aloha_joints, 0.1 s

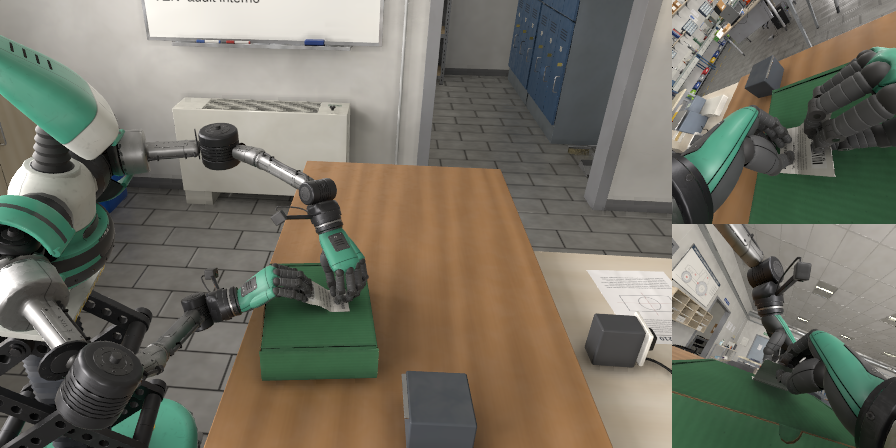R joints 80 50 -104 123 132 79 -59, 558 -80 913, 90 21 -39, 42 -9 90, 0, tips 15 42 123, 21 53 125, 4 56 126, -12 54 121, -27 52 109. L joints 104 12 -94 63 103 -51 -16, 627 -81 892, 1 0 -100, -45 89 -1, 12, tips 15 -33 124, 21 -60 125, 4 -60 126, -12 -61 121, -28 -63 109. Torso joints 179. Base. Camera 561 -1020 1597, 6 87 -49, 100 -6 1
[1.816, 0.216, -1.643, 1.105, 1.795, -0.892, -0.282, 0.12, 0.015, -0.033, 0.124, 0.021, -0.060, 0.125, 0.004, -0.060, 0.126, -0.012, -0.061, 0.121, -0.028, -0.063, 0.109, 1.395, 0.866, -1.823, 2.145, 2.299, 1.372, -1.029, 0.00, 0.015, 0.042, 0.123, 0.021, 0.053, 0.125, 0.004, 0.056, 0.126, -0.012, 0.054, 0.121, -0.027, 0.052, 0.109, 0.179, 0.000, 0.000, 0.000]

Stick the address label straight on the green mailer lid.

[1.813, 0.218, -1.645, 1.109, 1.791, -0.888, -0.281, 0.12, 0.015, -0.033, 0.124, 0.021, -0.061, 0.126, 0.004, -0.060, 0.126, -0.012, -0.061, 0.121, -0.028, -0.063, 0.109, 1.394, 0.866, -1.824, 2.144, 2.299, 1.372, -1.029, 0.00, 0.015, 0.048, 0.121, 0.020, 0.049, 0.123, 0.004, 0.054, 0.125, -0.012, 0.054, 0.121, -0.027, 0.052, 0.109, 0.179, 0.000, 0.000, 0.000]
